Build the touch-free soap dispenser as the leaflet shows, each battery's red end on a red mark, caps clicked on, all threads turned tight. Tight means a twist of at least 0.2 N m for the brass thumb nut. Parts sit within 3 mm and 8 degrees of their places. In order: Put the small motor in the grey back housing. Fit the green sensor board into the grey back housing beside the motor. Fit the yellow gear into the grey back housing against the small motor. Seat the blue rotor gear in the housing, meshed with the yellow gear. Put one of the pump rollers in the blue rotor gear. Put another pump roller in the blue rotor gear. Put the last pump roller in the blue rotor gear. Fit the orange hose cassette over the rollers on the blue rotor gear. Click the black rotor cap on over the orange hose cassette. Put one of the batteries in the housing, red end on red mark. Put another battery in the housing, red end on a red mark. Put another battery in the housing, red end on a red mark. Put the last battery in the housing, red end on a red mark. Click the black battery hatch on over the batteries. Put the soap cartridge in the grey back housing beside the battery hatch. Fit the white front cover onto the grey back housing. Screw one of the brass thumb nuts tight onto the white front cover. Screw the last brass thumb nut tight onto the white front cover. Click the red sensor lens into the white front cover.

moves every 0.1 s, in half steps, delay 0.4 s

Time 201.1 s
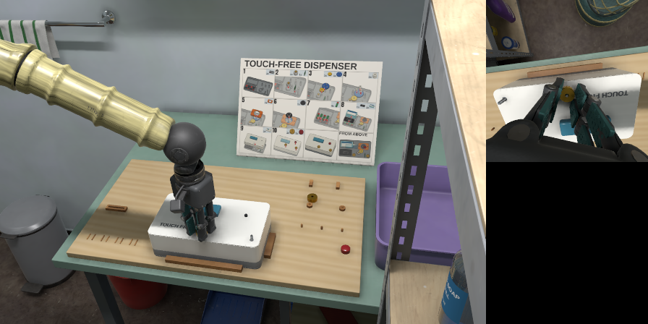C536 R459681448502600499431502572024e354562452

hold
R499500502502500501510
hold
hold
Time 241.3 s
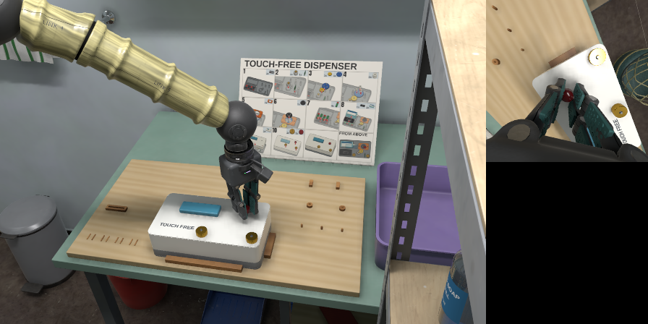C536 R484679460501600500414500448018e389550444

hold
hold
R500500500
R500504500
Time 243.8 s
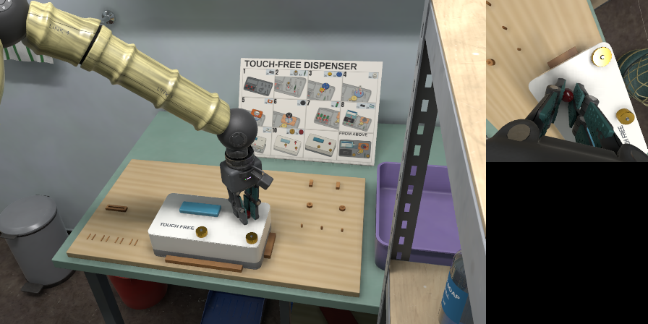C536 R485683460501600500414501448018e391551445

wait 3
R499510502
R499498502
R498496499
R498494499
hold
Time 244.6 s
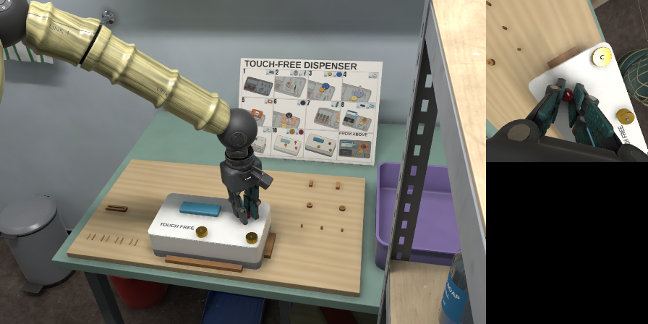C536 R485683460501600500414501448018e390551445

R500494500500500500500
hold
hold
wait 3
R498496499
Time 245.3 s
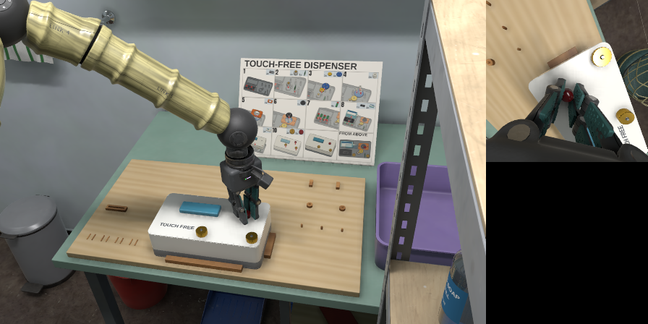C536 R485683460501600500415500448018e390551445

R498498499500500500512
hold
hold
hold
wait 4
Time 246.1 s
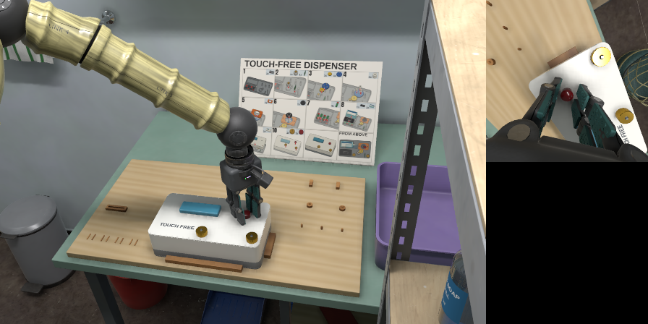C536 R485682460501600500415500448030e390550445

hold
R500500500
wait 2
R498486499
R498468499e480490496
R498446499
R498432501
R498426501
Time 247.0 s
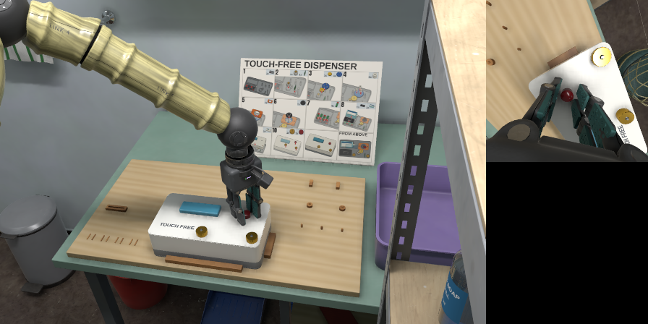C536 R485682460501600499415500448030e390550444

R498434499
R500450500
R500470500e487494496
R499486502
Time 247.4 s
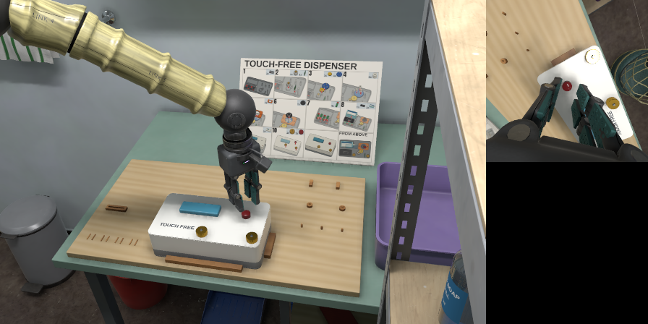C536 R484668460501600500415501448030e384545441

hold
hold
hold
hold
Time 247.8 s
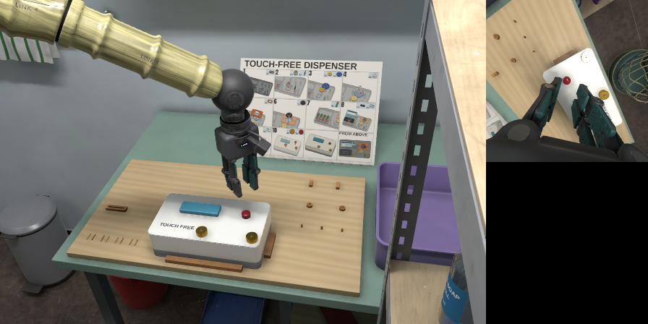C536 R484660461501600500414501448030e381543439

hold
hold
hold
hold
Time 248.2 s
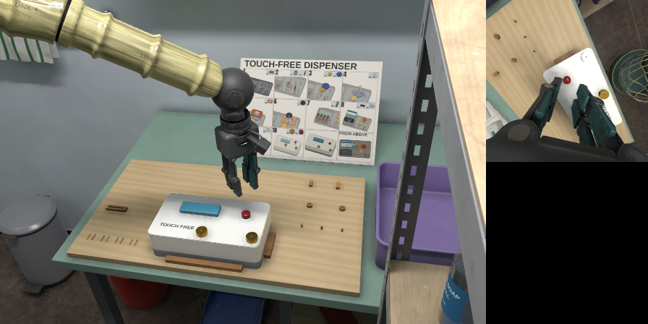C536 R484660461501600499414500448030e381543439

hold
hold
hold
hold
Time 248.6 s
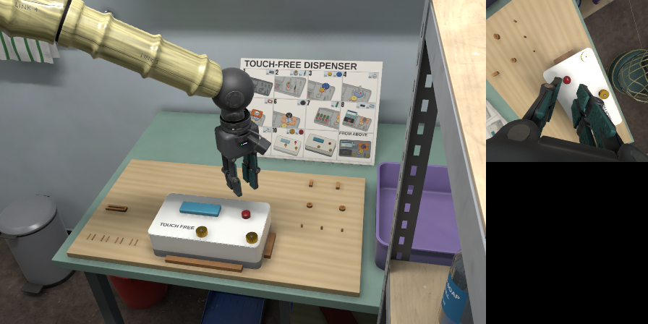C536 R484660461501600499414500448030e381543439

done
